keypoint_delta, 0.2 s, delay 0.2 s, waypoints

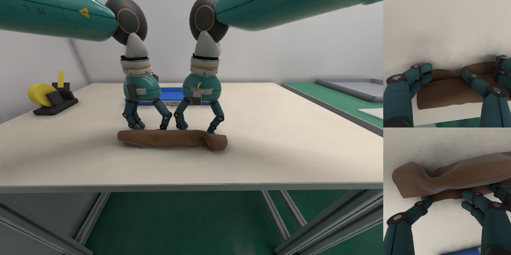R 16 205 300, -7 100 1, -99 -7 15, 56, tips 0 -37 146, 12 36 147, -12 36 147. L -117 208 305, 1 100 0, 97 -1 -24, 56, tips 0 37 145, 12 -37 146, -12 -37 146. Base. Head 0 34. Camera 225, 0 56 83, 100 0 0

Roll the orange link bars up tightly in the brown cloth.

R501504499493500503502500497t500500500i500500501m500500500 L498504500499498497509501499t500500500i500502501m500502502 B500500500
